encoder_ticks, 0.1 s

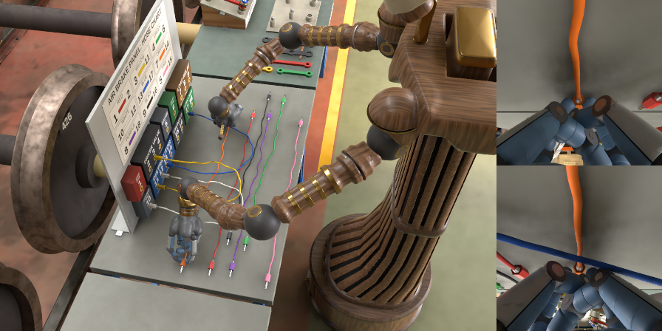R joints 27 74 -111 75 58 -94 102, 739 -287 10, 0 -57 -82, 71 -58 40, 0, tips 0 28 134, -29 2 100, 0 27 178, -27 -1 179. L joints 44 73 -110 77 50 -91 90, 733 460 10, -1 57 -82, -70 -59 -40, 0, tips 0 -28 135, -29 -2 100, 4 -17 175, -16 4 175. Torso joints 436. Base. Camera 221 1337 1705, 17 -62 -77, -98 -22 -4
2357,2886,781,2898,2710,976,3203,0,0,28,134,-29,2,100,0,27,178,-27,-1,179,2544,2875,791,2924,2620,1014,3073,0,0,-28,135,-29,-2,100,4,-17,175,-16,4,175,436,0,0,2048

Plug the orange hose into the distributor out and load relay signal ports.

2357,2885,781,2898,2710,976,3203,0,0,35,121,-25,0,114,0,27,179,-27,-1,179,2544,2875,791,2923,2620,1015,3073,0,0,-34,121,-25,0,113,-4,-4,167,-4,-4,167,436,0,0,2048
